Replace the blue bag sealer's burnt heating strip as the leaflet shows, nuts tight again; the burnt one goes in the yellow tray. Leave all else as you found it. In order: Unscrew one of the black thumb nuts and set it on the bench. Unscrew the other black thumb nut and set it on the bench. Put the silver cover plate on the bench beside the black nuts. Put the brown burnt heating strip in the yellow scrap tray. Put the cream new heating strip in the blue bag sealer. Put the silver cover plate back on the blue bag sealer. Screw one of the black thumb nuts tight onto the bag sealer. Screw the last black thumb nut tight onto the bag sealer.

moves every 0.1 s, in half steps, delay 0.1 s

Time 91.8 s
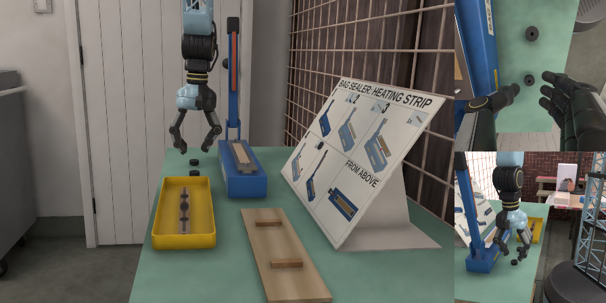C515 R472567511494600499401494491039t500468676i530530678m500530678r470530678e471391466

hold
hold
hold
hold
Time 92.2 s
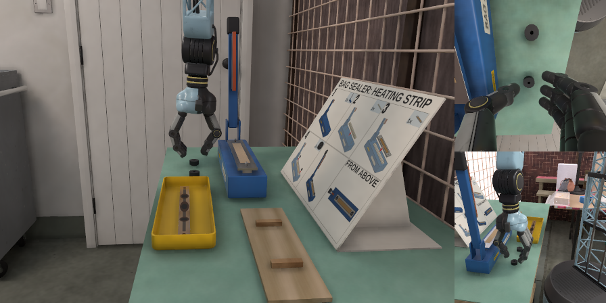C515 R472569511494600499401494491039t500468676i530530678m500530678r470530678e471392466

hold
hold
R503508501
R503518501t500501500i500498500m500499500r500498500
R502528499t500502500i500499500r500499500
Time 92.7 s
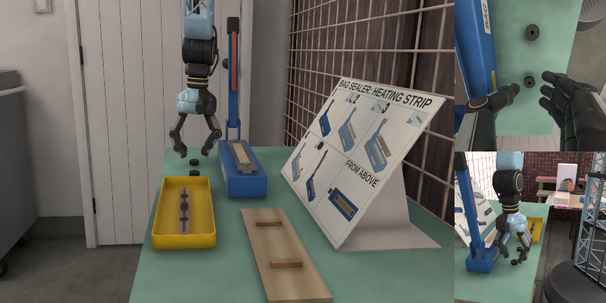C515 R472570511494600500401494491039t500468676i530530678m500530678r470530678e471393466

R501530497t500505499i500498499m500498499r500497499
R499528498t500499500i500499500m500501500r500499500
R501520502t500502500i500498500m500499500r500498500
R500512500t500500501i500500501m500500501r500500501
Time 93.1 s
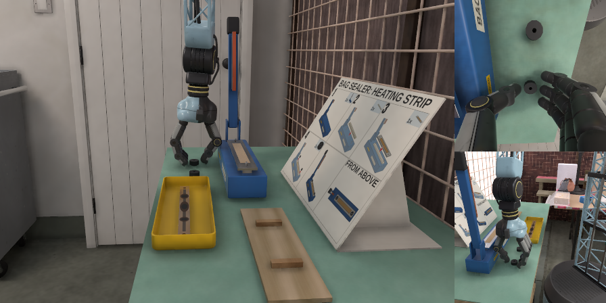C515 R472576511494600499401494491036t500470675i530529678m500529677r470528678e472398468

Rt500501500r500499500
Rt500504499i500498499m500498499r500498499
Rt500506499i500496499m500496499r500496499
Rt500506499
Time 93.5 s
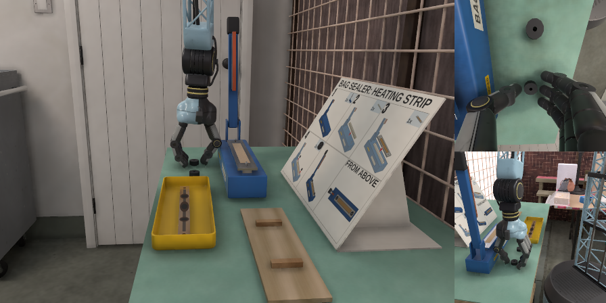C515 R472576511495600500401495491033t500472675i530528678m500528678r470527678e471399469

Rt500505499r500497500
Rt500504499i500497500m500498500r500497500
Rt500503499m500497500
Rt500503500i500497500r500498500
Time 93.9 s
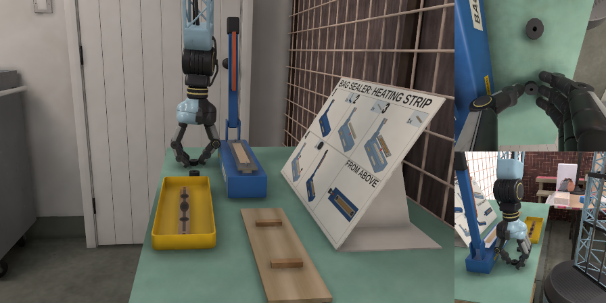C515 R472576511495600500401495491025t500477674i530524677m500526677r470523677e471399469

R502502499r500498500
Rt500503500m500497500
Ri500498500m500496500r500498500
Rt500503499m500495499r500498500
Ri500498500m500494499
Rt500504499
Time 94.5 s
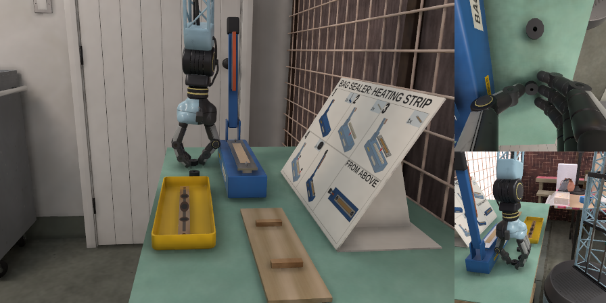C515 R472576511494600500401494491023t500478675i530520677m500525678r470520677e472399469

Rr500499500
hold
Ri500499500
Rr500499500
hold
R499494498
R499480498
R502454499
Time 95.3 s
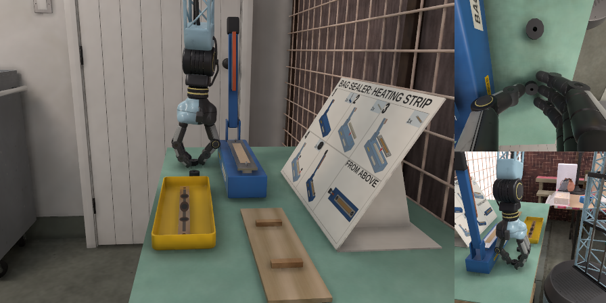C515 R472576511494600500401494491023t500478675i530519677m500525678r470518677e472399468

R502426499t500504499m500493498e491434482
R512410500e495424473
R529410501e510432459
R557432500e531460451
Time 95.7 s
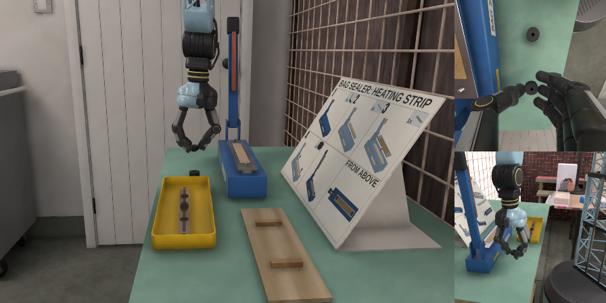C515 R473563511494600500401494491023t500479675i530519677m500525678r470518677e471387465

R584464500e547494450
R599490500e554522455
R602502501e553534460
R584506500e544534468
